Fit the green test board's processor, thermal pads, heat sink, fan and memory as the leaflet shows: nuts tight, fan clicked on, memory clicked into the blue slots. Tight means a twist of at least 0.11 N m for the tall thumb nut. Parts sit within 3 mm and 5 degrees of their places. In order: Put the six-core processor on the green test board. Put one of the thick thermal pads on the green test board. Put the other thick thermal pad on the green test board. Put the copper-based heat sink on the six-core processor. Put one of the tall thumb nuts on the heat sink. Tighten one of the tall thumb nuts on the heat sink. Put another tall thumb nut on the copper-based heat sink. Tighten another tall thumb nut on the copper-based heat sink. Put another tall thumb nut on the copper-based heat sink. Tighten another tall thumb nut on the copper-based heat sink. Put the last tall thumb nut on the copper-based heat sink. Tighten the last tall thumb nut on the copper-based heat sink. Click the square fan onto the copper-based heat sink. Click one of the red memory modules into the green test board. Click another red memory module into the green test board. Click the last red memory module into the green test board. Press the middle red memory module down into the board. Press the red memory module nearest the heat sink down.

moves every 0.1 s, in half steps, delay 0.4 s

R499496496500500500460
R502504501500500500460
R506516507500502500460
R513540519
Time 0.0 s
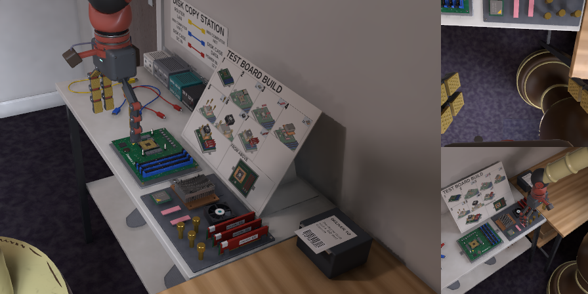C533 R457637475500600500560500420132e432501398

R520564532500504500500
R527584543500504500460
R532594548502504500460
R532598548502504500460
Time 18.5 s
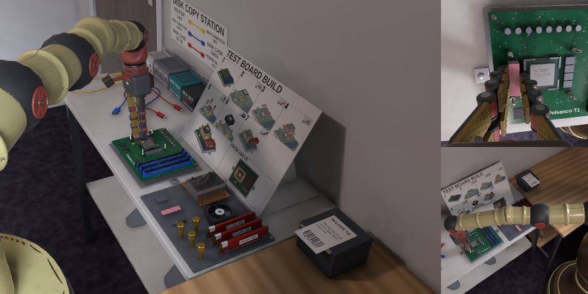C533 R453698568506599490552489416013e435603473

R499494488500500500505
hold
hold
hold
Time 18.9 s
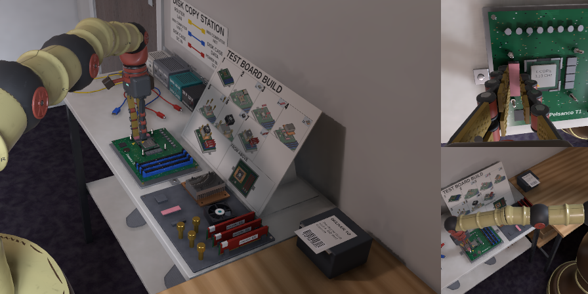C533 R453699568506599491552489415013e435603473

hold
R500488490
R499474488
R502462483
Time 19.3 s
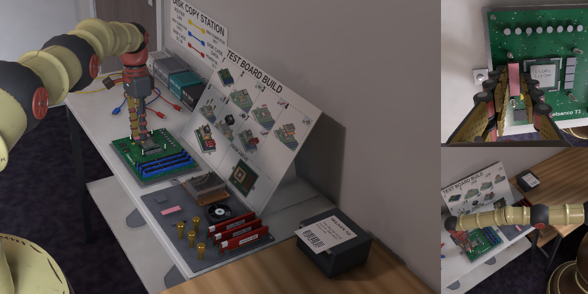C533 R453699568506599490552488416018e435604473

R507456469502500500500
R512458458
R514460449502500501500
R523474433502500501500
R528488415502500501500
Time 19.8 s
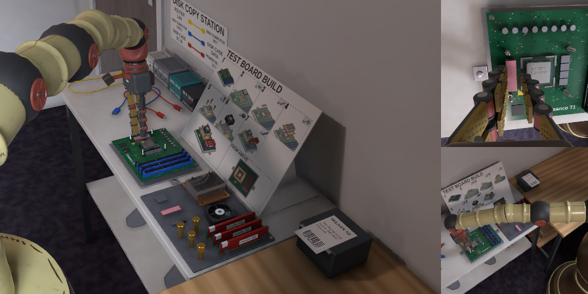C533 R453695567506599491552489416018e435598472

R535496399502500501500
R539496390503500503500
R540498385503500503500
R540498385
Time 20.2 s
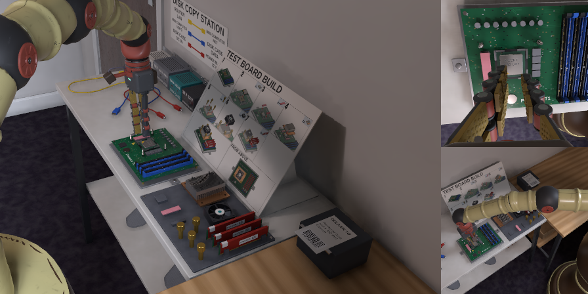C533 R457689556506600492552490415018e437577468

R540500387502500501500
R540500385503500503500
R540500385
R540500387502500501500
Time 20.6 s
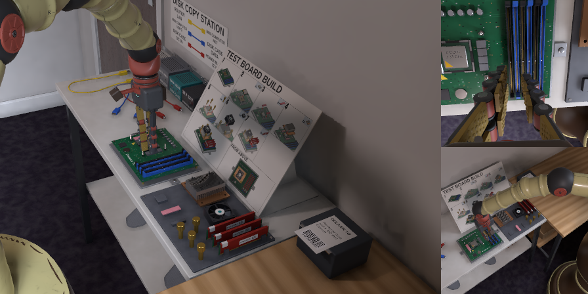C533 R465690535504600496553494415018e442558457

R538502394502500501500
R533502401
R529506417500500502500
R525512428500500502500
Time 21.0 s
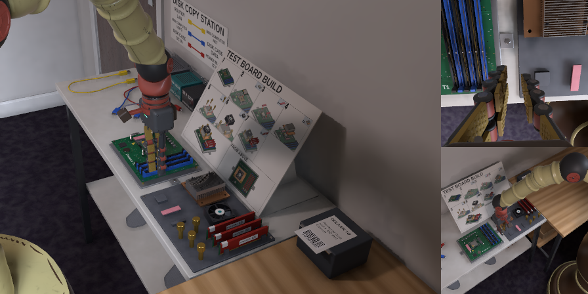C533 R473691512502600498553497415018e447546445

R518518448
R509518471
R501512489500500500500
hold
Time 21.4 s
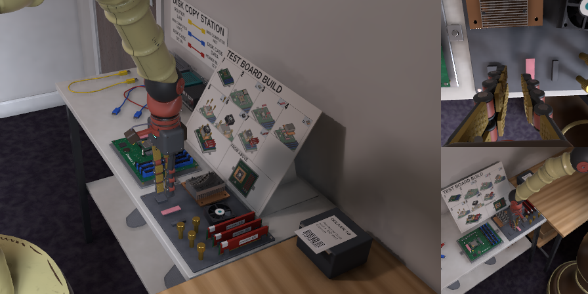C533 R480692494501600500553500415018e452540436

hold
hold
hold
hold
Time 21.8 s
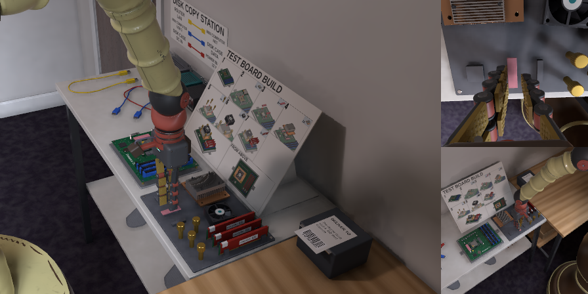C533 R482696489500600500553500415018e455540434

hold
R502496500
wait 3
R500508498
R498520500
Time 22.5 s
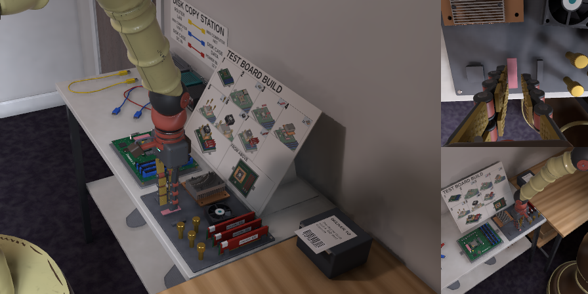C533 R482696489500600500553500415018e455540434

R498526499500502500500
R500522500
R500510498
R500502498
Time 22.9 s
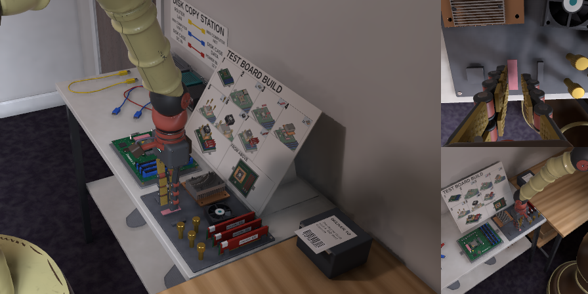C533 R482697489500600500553500415018e455541434

hold
R500496498500500500482
hold
hold
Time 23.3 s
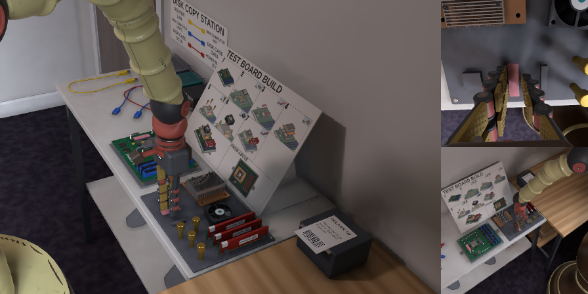C533 R482701490500600500552500415018e456544436

hold
hold
hold
hold
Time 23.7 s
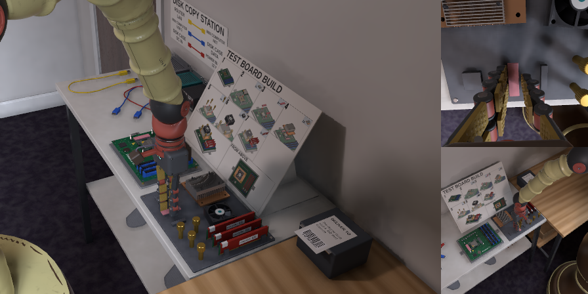C533 R482701490500600500552500415018e456545437

hold
hold
hold
R501492498
